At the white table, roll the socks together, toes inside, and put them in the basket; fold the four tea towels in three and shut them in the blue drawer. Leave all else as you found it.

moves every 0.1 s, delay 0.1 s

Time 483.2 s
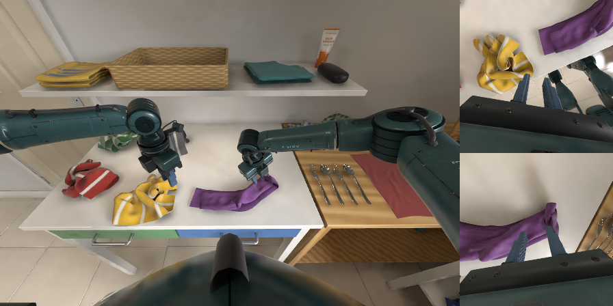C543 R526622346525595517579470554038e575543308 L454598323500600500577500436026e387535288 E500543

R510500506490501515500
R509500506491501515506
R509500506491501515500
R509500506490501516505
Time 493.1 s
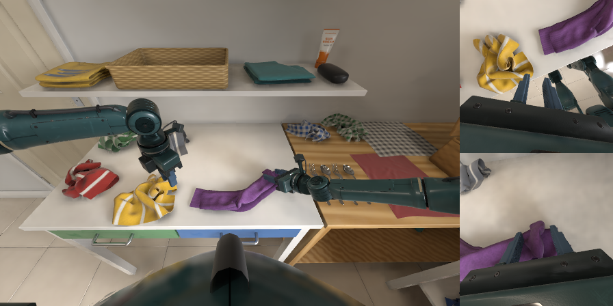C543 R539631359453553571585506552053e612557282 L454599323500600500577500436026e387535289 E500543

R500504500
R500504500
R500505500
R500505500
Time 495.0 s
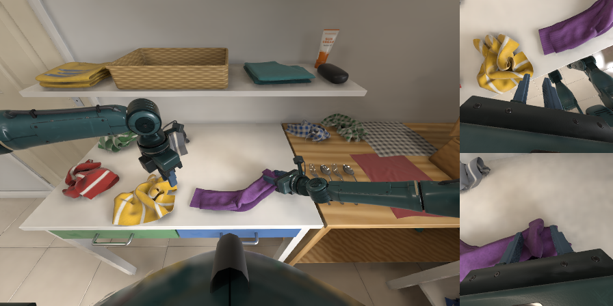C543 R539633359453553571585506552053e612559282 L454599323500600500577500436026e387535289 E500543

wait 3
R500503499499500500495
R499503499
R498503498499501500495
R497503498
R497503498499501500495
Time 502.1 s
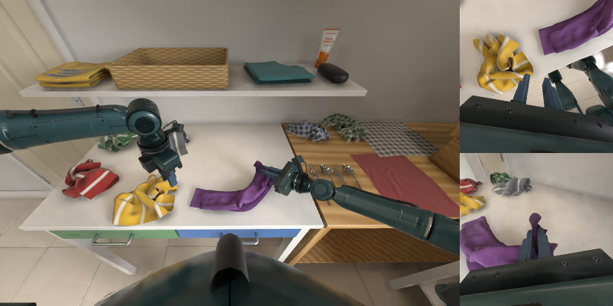C543 R528617353431530566563480575008e615576266 L454599323500600500577500436026e387535289 E500543

R506491499512501496500e498515483
R507493499510502496500e499514484
R508494500509502497500e497509486
R506496500506502498500e499507490
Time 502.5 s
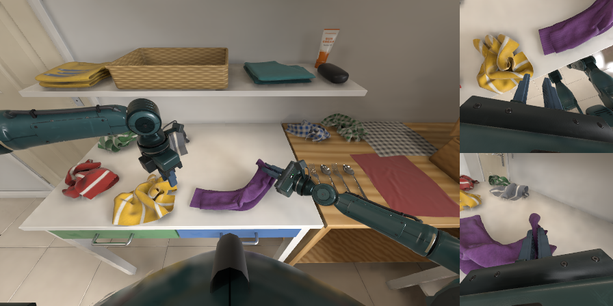C543 R530614353433522571562465570008e614582258 L454599323500600500577500436026e387535288 E500543

R505497500504501498500e499505493
Re499502496
R500500500501500500500
hold
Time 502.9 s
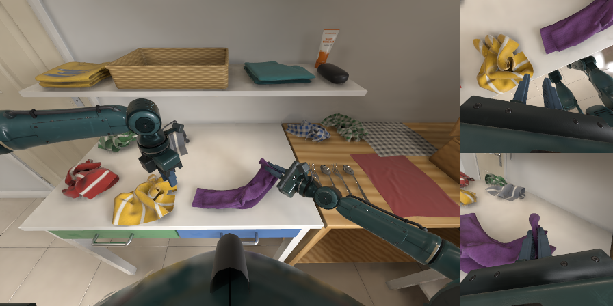C543 R532612353435520573562459566008e614584255 L454599323500600500577500436026e387535289 E500543

hold
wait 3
R500499500501500499500
R499499499502500499500
R497498499503499499500
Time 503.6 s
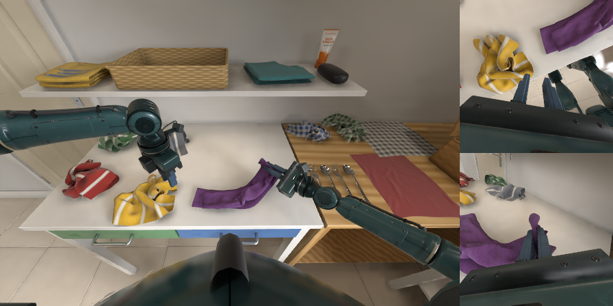C543 R532612353435519574562458566008e614584255 L454599323500600500577500436026e387535289 E500543

R495497499505499498500e497504497
R495496500506499497500
R495497499507500496500
R496495499508500496500
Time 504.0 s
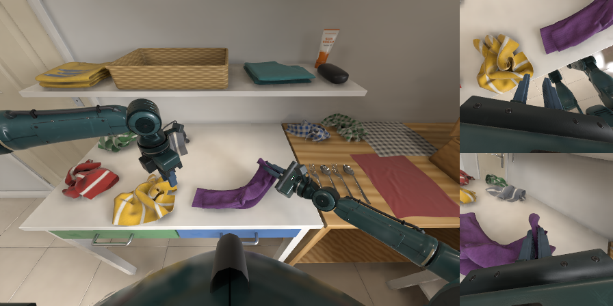C543 R530611353435516574560452564008e613586255 L454599323500600500577500436026e387535289 E500543

R496496498509500496500
R497494500510501495500
R497496499509501494500
R499496499509502494500
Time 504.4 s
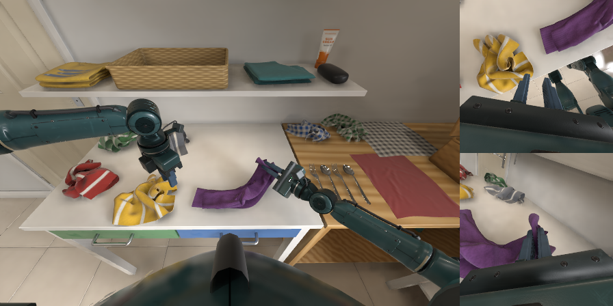C543 R529609352436511576557441556008e609590252 L454599323500600500577500436026e387535288 E500543

R501496500509502494500
R502496499509503495500
R504496500508503495500
R504498499507503494500
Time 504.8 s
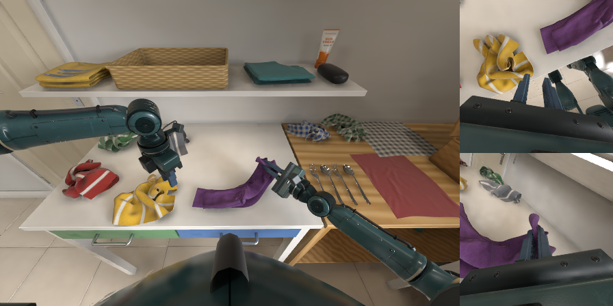C543 R529607352439506579553429546008e606595247 L454599323500600500577500436026e387535288 E500543

R504498500507503494500
R504499500506503495500
R504499500505503496500
R504500499503502497500
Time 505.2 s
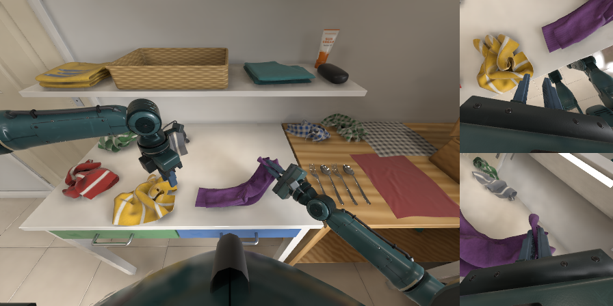C543 R531607352443503582549421537007e602599243 L454599323500600500577500436026e387535289 E500543

R503500499502501498500
hold
hold
hold
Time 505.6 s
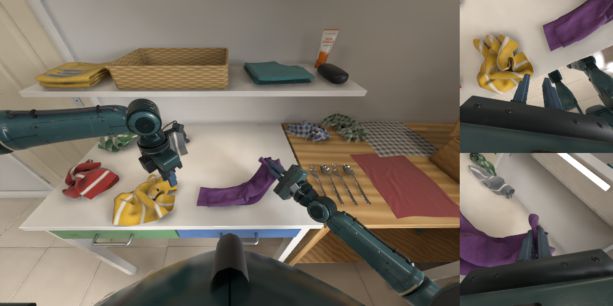C543 R532607352445502583547418533007e602600242 L454599323500600500577500436026e387535289 E500543

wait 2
R500500500501501499500
R499499500502501498500
R499499500503500497500
R499499500503500497500
R499499500504501496500
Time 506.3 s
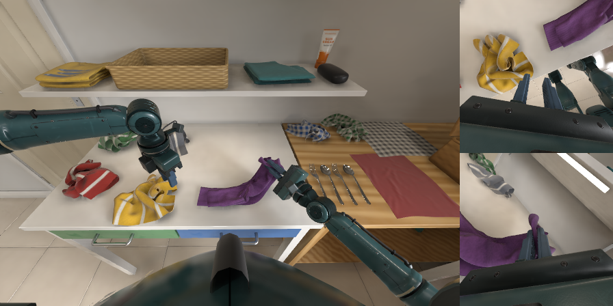C543 R532606352446501584546416531007e601601241 L454599323500600500577500436026e387535289 E500543

R498499500504502495500
R498498500505502495500
R499498500506501495500
R499499500506502494500
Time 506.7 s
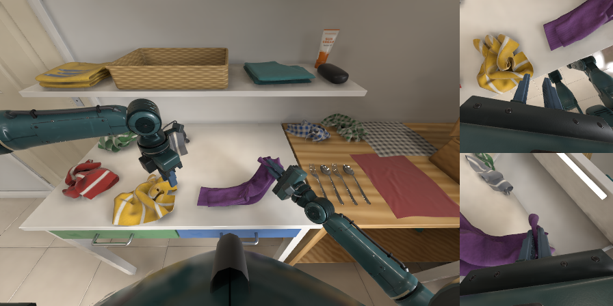C543 R531606352447499585541412525007e598603240 L454599323500600500577500436026e387535289 E500543

R499499500506502493500
R498499499506502493500
R500497500506503492500
R500498500506503492500
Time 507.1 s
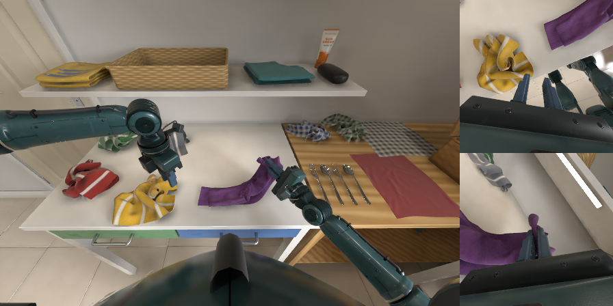C543 R531605352449497586532407516007e595605238 L454599323500600500577500436026e387535289 E500543

R500499499506503493500
R500499500505502493500
R500500500505502494500
R501499500505503494500
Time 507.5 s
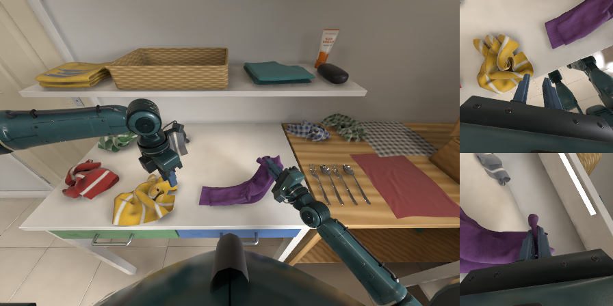C543 R531605351452495588522403507007e591607236 L454599323500600500577500436026e387535289 E500543

R501500499504503494500
R501499499503502495500
R500500500503501496500
R501500500502501497500
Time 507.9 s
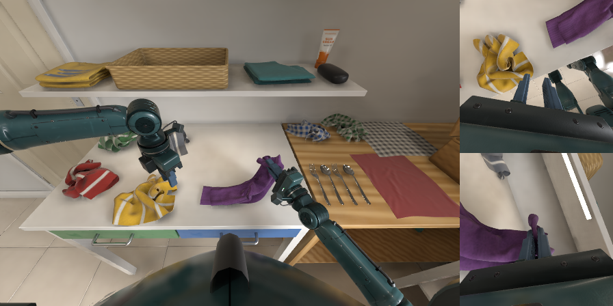C543 R531605351455494589514401500007e588608234 L454599323500600500577500436026e387535289 E500543

R500500500501501498500
R500500500501501499500
hold
hold
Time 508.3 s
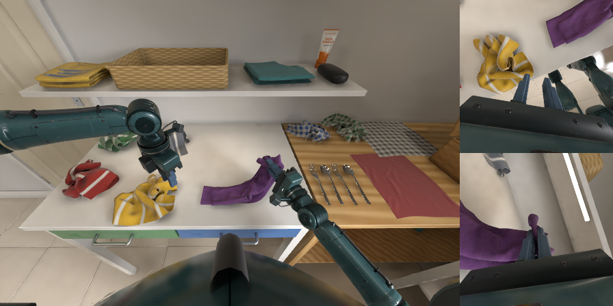C543 R531605351456493590511401498007e587609234 L454599323500600500577500436026e387535289 E500543

hold
hold
R500496500e500496500 L500496500e500496500
R500490500e500490500 L500490500e500490500
R500486500e501486500 L500486500e500486500
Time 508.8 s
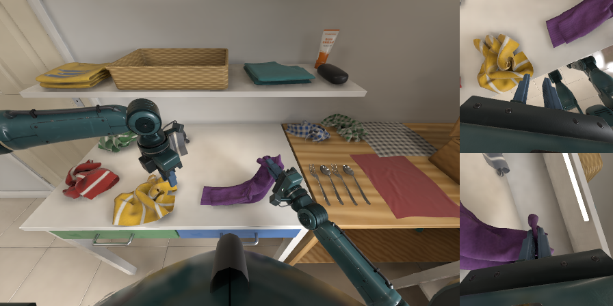C543 R531605351456493590511401497007e587610234 L454599323500600500577500436026e387535288 E500543

R500488500e501487500 L500488500e500488500
R500494500
hold
hold
